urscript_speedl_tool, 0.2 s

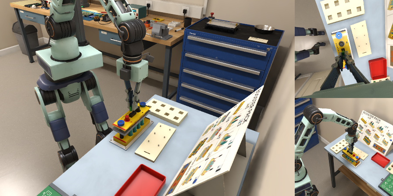R -44 494 684, 0 100 0, 84 0 -54, 8. Base. Camera 1488, 1 56 83, 100 -3 0

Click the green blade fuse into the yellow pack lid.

speedl(in_tool([0.004, -0.003, 0.023, -0.03, -0.03, 0.01]), a=5)
rq_move(255)
set_base([0.000, 0.000, 0.00])
